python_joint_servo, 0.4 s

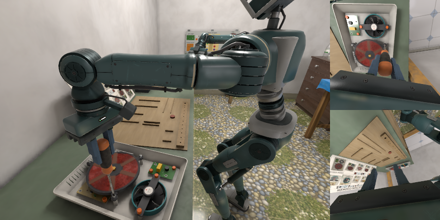R joints 93 46 -89 101 -53 61 -52, 444 -57 1023, -11 71 -70, -99 -16 -1, 46. L joints 72 115 -73 70 -83 93 -32, 147 738 993, 0 0 -100, -20 98 0, 29. Torso joints 367. Base. Camera -173 859 1275, 61 -64 -47, -73 -68 -1
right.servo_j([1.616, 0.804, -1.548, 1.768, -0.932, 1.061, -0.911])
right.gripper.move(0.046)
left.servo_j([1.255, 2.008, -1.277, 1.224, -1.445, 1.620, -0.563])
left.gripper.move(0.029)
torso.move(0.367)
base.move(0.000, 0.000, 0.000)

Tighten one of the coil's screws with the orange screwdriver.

right.servo_j([1.622, 0.803, -1.546, 1.768, -0.929, 1.066, -0.905])
left.servo_j([1.242, 2.000, -1.267, 1.211, -1.443, 1.626, -1.525])
left.gripper.move(0.016)
torso.move(0.363)
